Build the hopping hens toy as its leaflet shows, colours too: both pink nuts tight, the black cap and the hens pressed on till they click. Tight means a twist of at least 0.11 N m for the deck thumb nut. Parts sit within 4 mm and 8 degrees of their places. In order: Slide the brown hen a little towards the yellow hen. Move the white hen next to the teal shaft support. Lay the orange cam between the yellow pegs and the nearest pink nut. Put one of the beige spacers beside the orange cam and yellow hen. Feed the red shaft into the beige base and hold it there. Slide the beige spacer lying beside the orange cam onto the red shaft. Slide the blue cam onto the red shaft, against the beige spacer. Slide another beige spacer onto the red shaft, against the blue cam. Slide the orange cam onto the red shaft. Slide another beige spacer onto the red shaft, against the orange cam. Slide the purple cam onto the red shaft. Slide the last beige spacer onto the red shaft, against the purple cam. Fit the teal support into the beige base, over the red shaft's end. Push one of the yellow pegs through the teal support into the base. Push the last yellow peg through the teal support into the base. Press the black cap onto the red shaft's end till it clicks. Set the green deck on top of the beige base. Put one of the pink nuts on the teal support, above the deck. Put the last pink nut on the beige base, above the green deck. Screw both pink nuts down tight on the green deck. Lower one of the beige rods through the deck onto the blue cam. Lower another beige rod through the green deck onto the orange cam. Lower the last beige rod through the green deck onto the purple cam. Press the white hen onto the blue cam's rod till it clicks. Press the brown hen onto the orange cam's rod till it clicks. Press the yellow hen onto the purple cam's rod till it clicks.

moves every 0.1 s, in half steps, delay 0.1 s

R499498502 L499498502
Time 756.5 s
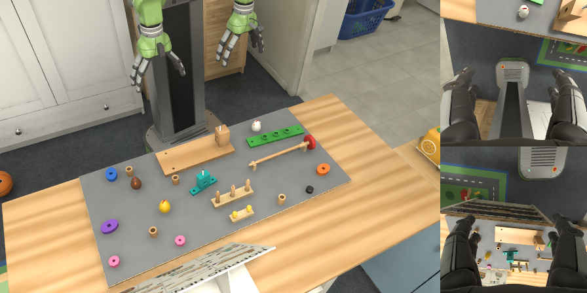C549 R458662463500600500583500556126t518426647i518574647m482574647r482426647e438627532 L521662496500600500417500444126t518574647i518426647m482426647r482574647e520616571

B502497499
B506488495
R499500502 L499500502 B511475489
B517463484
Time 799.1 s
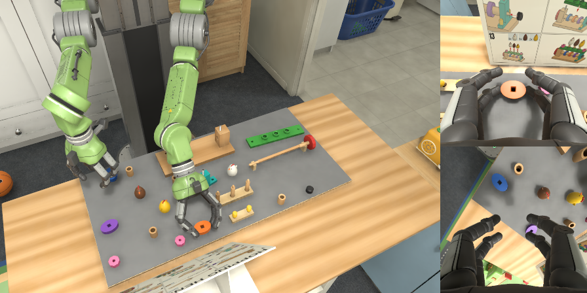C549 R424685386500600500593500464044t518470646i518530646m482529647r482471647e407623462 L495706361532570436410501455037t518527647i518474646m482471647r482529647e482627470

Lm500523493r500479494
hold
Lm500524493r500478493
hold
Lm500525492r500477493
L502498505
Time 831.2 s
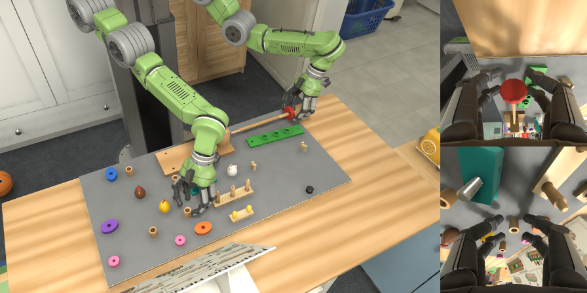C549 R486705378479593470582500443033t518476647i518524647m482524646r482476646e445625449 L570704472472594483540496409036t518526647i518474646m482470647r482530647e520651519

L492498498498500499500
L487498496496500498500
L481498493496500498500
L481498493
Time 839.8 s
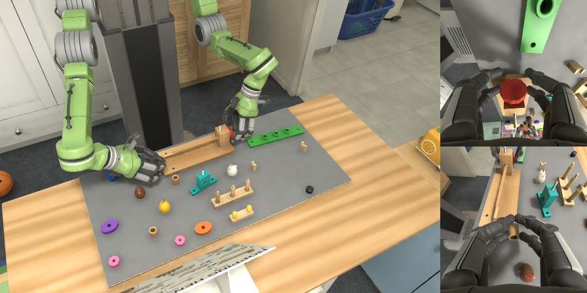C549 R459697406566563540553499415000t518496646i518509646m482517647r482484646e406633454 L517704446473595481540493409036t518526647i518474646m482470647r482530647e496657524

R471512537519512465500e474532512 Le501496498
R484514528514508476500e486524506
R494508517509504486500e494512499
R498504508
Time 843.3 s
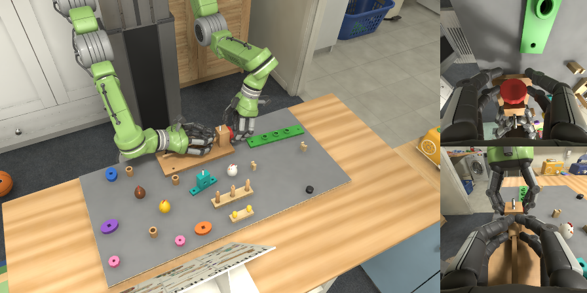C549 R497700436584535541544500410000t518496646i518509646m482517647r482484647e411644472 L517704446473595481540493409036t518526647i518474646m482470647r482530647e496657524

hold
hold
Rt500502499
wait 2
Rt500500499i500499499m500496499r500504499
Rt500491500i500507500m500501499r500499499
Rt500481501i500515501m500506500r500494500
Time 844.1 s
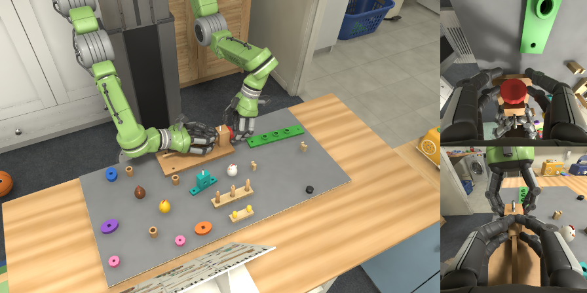C549 R498700437584535541544500410000t518495646i518509646m482517647r482483647e412645472 L517704446473595481540493409036t518526647i518474646m482470647r482530647e496657524

Rt500480501i500517501m500507500r500492500
Ri500512501m500507501
Rt500495500i500505500m500504500
hold
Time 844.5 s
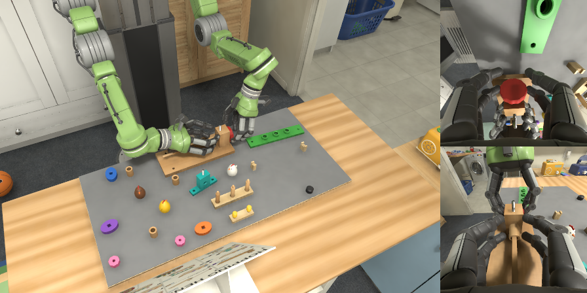C549 R498700437584535541544500410033t518475646i518524647m482523647r482477647e411645472 L517704446473595481540493409036t518526647i518474646m482470647r482530647e496657524

hold
Rt500501500
hold
Ri500499500
Rt500501500
hold
R497490501t500494500i500506500m500506500r500494500
R496476500498500504500t500488500i500512500m500512500r500488500
R479470492493502514500t500488500i500513500m500512500r500488500
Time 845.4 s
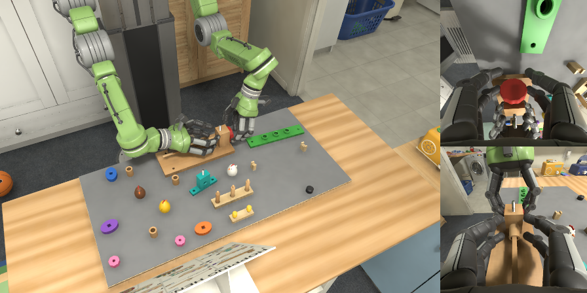C549 R498699437584535541544500410035t518474646i518525647m482526647r482474647e411644472 L517704446473595481540493409036t518526647i518474646m482470647r482530647e496657524

R454480485485502531500
R433490477478502545500i500504500
R426496473476502550500
R426500473474502554500t500499500
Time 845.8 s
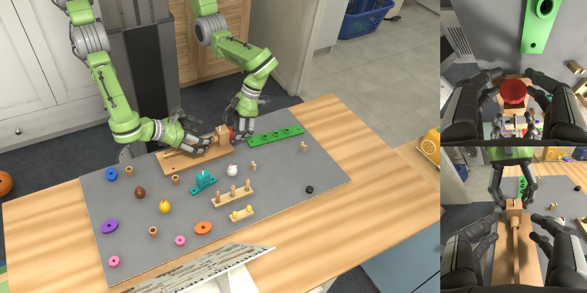C549 R490695434576554536543500409059t518463646i518538647m482537647r482463647e408640477 L517704446473595481540493409036t518526647i518474646m482470647r482530647e496657524

R426502473474502554500
R429500472476504555500
R428500474476504555500e500492509 Le500498500
R430502475475502557500e504502506 Le500496500
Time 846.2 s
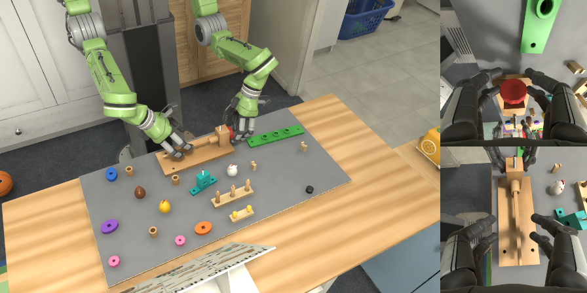C549 R474696427551583522540499408060t518462646i518538647m482538647r482463647e406635481 L517704446473595481540493409036t518526647i518474646m482470647r482530647e496657524

R432502476477502558500e506502501
R432502476477502558500
R432504476478504556500
R433506477478504556500
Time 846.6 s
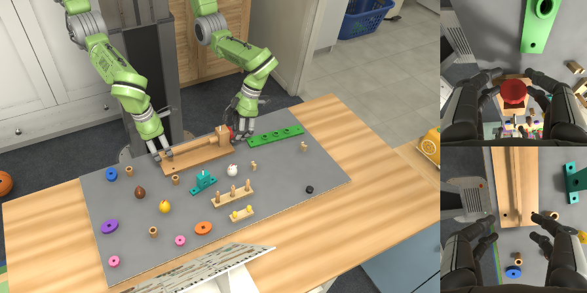C549 R459697422514599506539500408060t518462646i518538647m482538647r482463647e407635482 L517704446473595481540493409036t518526647i518474646m482470647r482530647e496656524

R436504476477502558500
R435506478477502558500
R437508479477502558500
R437510479477502558500
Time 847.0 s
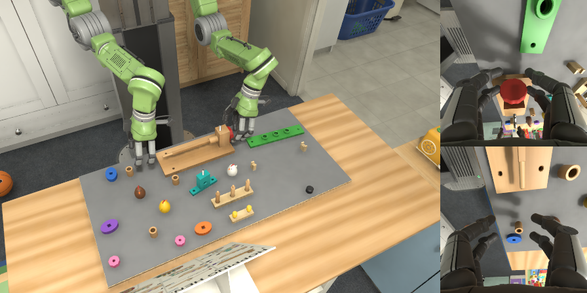C549 R444698416475596490536500407060t518462646i518538647m482538647r482463647e410635481 L517704446473595481540493409036t518526647i518474646m482470647r482530647e496656524

R438510477478502556500
R440512478480504555500
R441516480480504555500
R451520483482502547500
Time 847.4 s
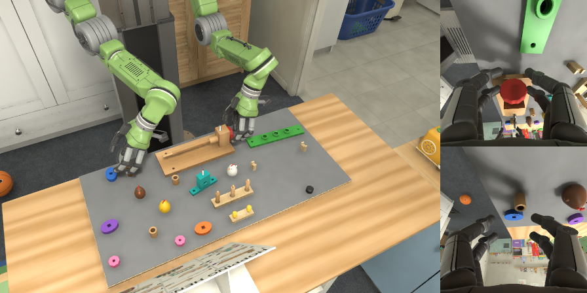C549 R430700411440577479534500406060t518462646i518538647m482538647r482463647e414638478 L517704446473595481540493409036t518526647i518474646m482470647r482530647e496656524

R464522487488500534500
R478518494492500521500
R489512499
R496504500498498504500
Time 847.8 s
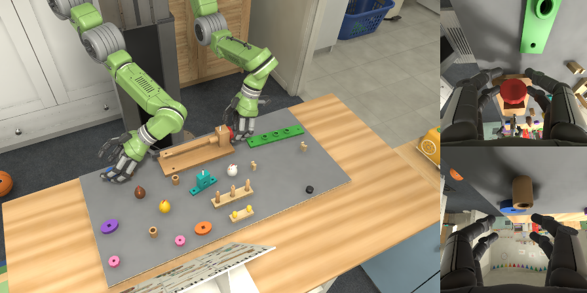C549 R422703407422557474532500405060t518462646i518538647m482538647r482463647e419641475 L517704446473595481540493409036t518526647i518474646m482470647r482530647e496656524

hold
R499500502
hold
hold
R497510501
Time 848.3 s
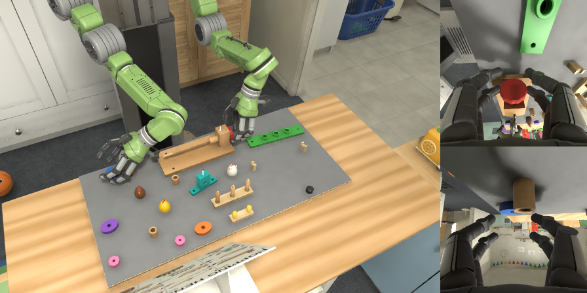C549 R421704407422556473533500406060t518462646i518538647m482538647r482463647e419641475 L517704446473595481540493409036t518526647i518474646m482470647r482530647e496656524

R497520501
R496520503
R499514502
R499506502
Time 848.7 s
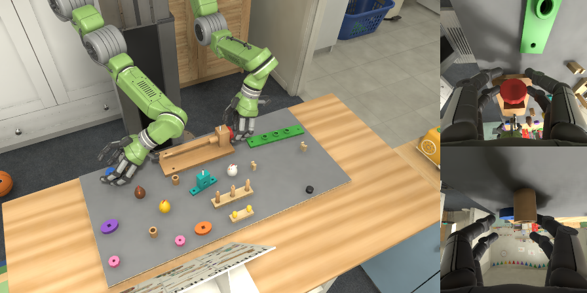C549 R421707407421556473533500406060t518462646i518538647m482538647r482463647e419642474 L517704446473595481540493409036t518526647i518474646m482470647r482530647e496656524

R499502502
hold
hold
Rt500506500i500494500m500494500r500506500
Rt500511500i500489500m500489500r500511500
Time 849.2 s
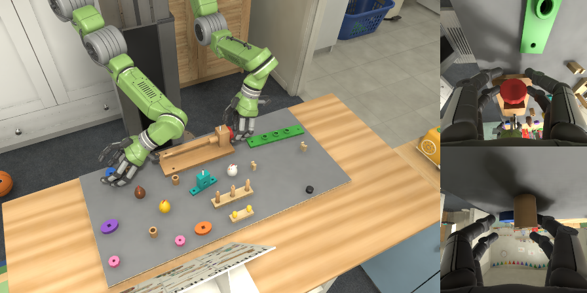C549 R421708407422556472533500406060t518462646i518538647m482538647r482463647e419643474 L517704446473595481540493409036t518526647i518474646m482470647r482530647e496656524

Rt500503500i500495500m500496500r500504500
Rt500507499i500486498m500489498r500511498
Rt500512497i500479495m500482495r500518495
Rt500515496i500476493m500479494r500521494
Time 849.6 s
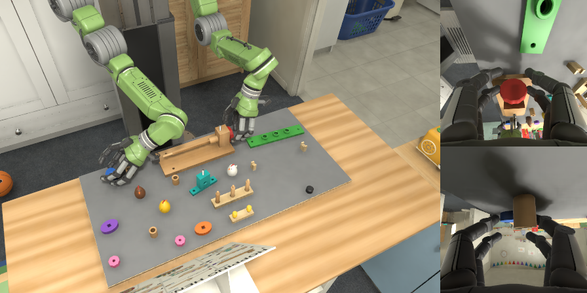C549 R421708407422556472533500406048t518469646i518532647m482530646r482470646e419643474 L517704446473595481540493409036t518526647i518474646m482470647r482530647e496656524

R499500502500502500500t500516496i500478494m500484496r500516496
Rt500516496i500477494
Rt500515496i500479494m500498500r500502500
Rt500511498i500483496m500505502r500495502
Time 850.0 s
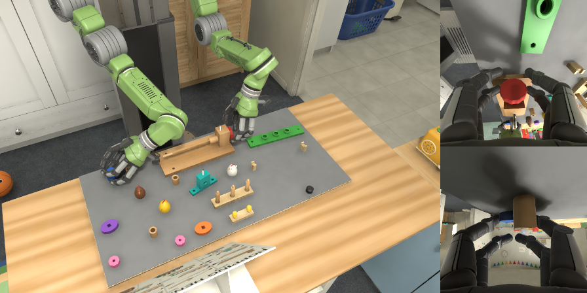C549 R421708407421556473532500405042t518472646i518530646m482509641r482491641e420643474 L517704446473595481540493409036t518526647i518474646m482470647r482530647e496656524

Rt500508498i500487497m500509503r500491503
Rt500506499i500490498m500510503r500490503
Rt500505499i500492499m500509503r500491503
R499484502502500496500i500493499m500507502r500493502
